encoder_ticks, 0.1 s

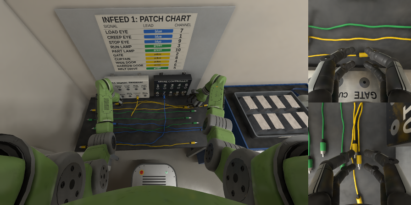R joints 20 26 20 46 158 125 117, 574 -277 41, -2 39 -92, 100 4 0, 19, tips 19 -17 147, 18 17 147, -18 17 147, -18 -17 147. L joints 10 5 32 66 144 113 46, 572 277 46, 18 1 -98, -4 100 0, 19, tips 19 18 147, 18 -18 147, -18 -17 147, -18 18 146. Torso joints 815. Base. Head 0 57. Camera 105 0 788, 54 0 -84, 0 -100 0
2272,2343,2278,2571,3844,3469,3375,19,19,-17,147,18,17,147,-18,17,147,-18,-17,147,2161,2103,2414,2801,3689,3332,2566,19,19,18,147,18,-18,147,-18,-17,147,-18,18,146,815,0,0,2048,2048,2700

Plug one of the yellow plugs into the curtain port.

2264,2343,2259,2571,3865,3434,3396,18,19,-18,146,18,17,147,-18,17,147,-18,-17,147,2155,2085,2387,2830,3736,3250,2613,19,19,18,147,18,-18,147,-18,-17,147,-18,18,146,815,0,0,2048,2048,2700
